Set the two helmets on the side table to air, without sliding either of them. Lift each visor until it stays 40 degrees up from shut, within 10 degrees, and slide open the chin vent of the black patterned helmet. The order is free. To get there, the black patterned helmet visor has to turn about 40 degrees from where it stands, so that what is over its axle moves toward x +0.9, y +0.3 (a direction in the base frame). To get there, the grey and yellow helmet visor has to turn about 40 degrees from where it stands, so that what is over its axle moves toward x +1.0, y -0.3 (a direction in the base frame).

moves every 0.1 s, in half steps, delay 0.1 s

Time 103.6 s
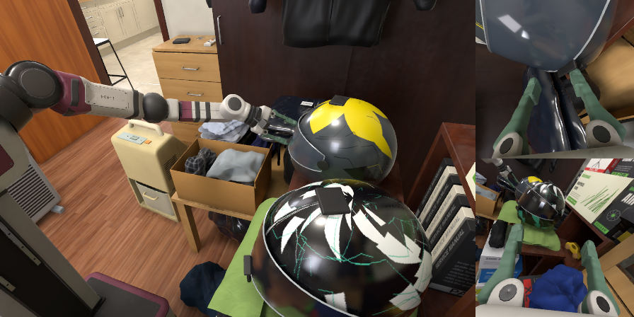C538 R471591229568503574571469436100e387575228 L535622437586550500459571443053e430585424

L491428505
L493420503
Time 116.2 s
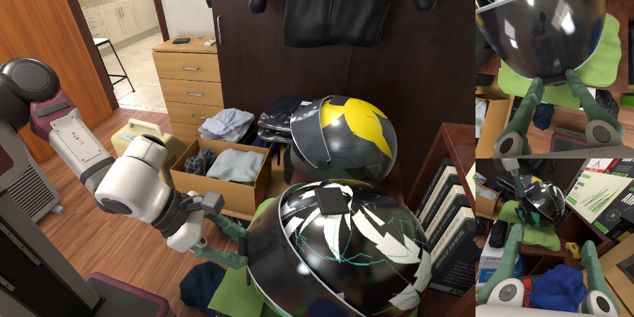C538 R471591229568503574571469436100e387575228 L494601316569572500500500400040e425600352

L514452500501500494500
L514460500
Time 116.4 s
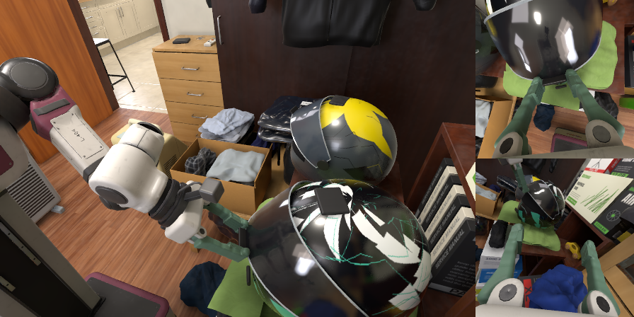C538 R471591229568503574571469436100e387575228 L495595316570571500500500400040e428597352

L510474500
L506488501498500498500
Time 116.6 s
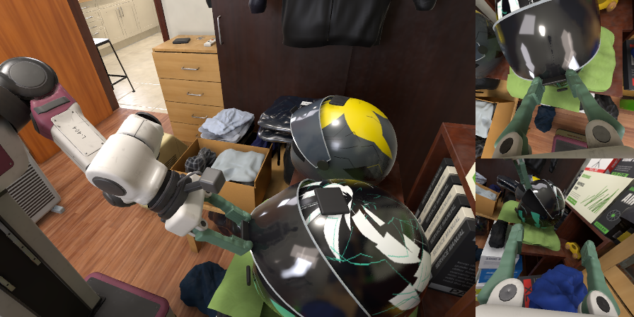C538 R471591229568503574571469436100e387575228 L497591316571570500500500400040e431594352

hold
hold
